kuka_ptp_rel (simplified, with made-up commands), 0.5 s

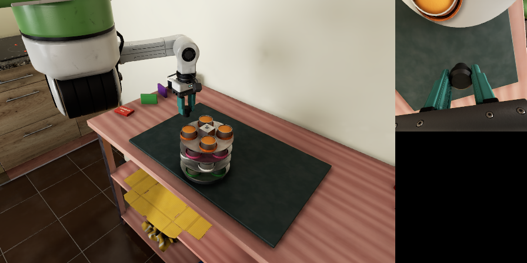R joints -75 77 89 106 -77 -94 -112, 732 151 181, 0 1 -100, -99 15 0, 35. Torso joints 521. Base. Camera 165 -450 684, 58 55 -59, 70 -71 2

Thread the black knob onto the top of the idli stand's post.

PTP_REL {A1 7.87, A2 4.45, A3 -4.97, A4 12.52, A5 -7.68, A6 -4.38, A7 -20.69}
GRIP(24.7)
SET_torso({t1 -1.5})
